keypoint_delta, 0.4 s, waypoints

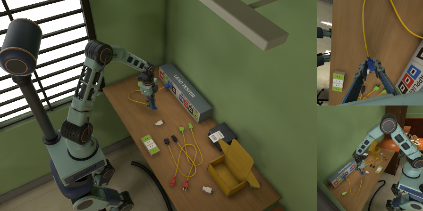R -24 1286 1090, 10 99 -6, 48 1 88, 21. Base. Camera 1378, 1 76 64, 100 -1 0

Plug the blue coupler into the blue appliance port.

R572490521524499531481499500 B500500500
